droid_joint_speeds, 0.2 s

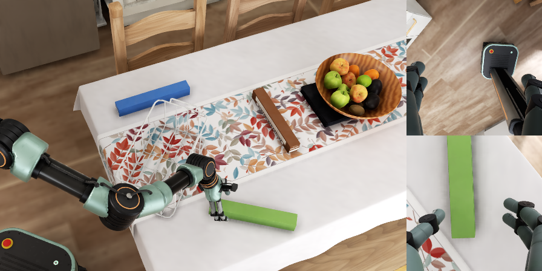R joints -16 69 71 -128 58 -18, 354 -752 95, 8 -38 -92, -99 -17 -2, 80, tips 0 -49 145, 12 48 147, -12 48 147. L joints 13 122 139 -59 76 -49, 314 325 425, 0 0 -100, 0 -100 0, 126, tips 0 75 145, 12 -74 147, -12 -74 147. Torso joints 770. Camera -462 -894 1642, 56 16 -82, 35 -94 5

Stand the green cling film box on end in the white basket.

[0.66, -0.44, -0.19, -0.52, 0.40, -0.26, 0.37, 0.000, 0.000, 0.000, 0.000, 0.000, 0.000, 0.000, 0.000, 0.000, 0.02, -0.03, 0.01, -0.01, 0.03, 0.02, 0.00, 0.000, 0.000, 0.000, 0.000, 0.000, 0.000, 0.000, 0.000, 0.000, 0.000]
